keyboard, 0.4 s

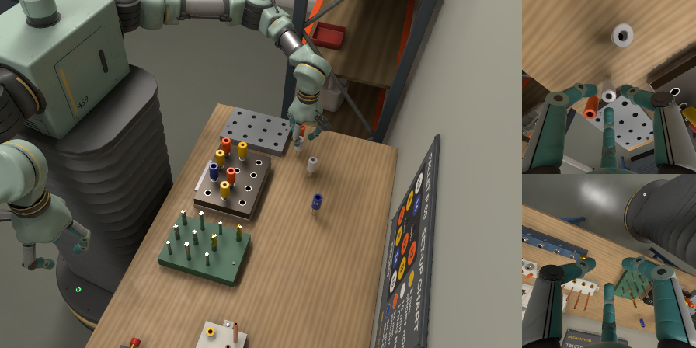R -341 760 409, 0 100 0, 41 0 91, 45, tips 0 -31 146, 26 15 146, -26 15 146. L 164 943 897, 0 100 0, -44 0 -90, 39, tips 0 27 147, 25 -14 147, -23 -14 147. Base. Camera 1041, 4 78 62, 100 -5 0

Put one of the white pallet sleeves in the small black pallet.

L> f12 x15 thumb 0 -6 0 index -5 3 0 middle 5 3 0
